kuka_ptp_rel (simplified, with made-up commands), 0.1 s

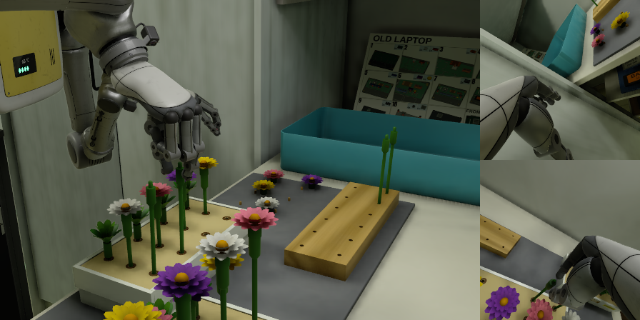R joints 62 88 -55 121 -117 78 -100, 544 -354 202, 1 4 -100, 90 -44 -1, 9, tips 16 32 135, 17 69 136, 6 47 79, -11 43 71. L joints -1 7 -45 139 -51 -110 26, 396 206 71, 11 37 -92, -95 -24 -21, 104, tips 9 10 133, 25 -112 135, 6 -113 135, -11 -113 131. Torso joints 716. Base. Camera 769 -1013 459, -19 92 -34, 98 20 -1

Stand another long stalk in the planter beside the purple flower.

R: PTP_REL {A1 1.50, A2 -0.50, A3 0.65, A4 -0.91, A5 1.30, A6 1.50, A7 -0.94}
R: GRIP(8.8)
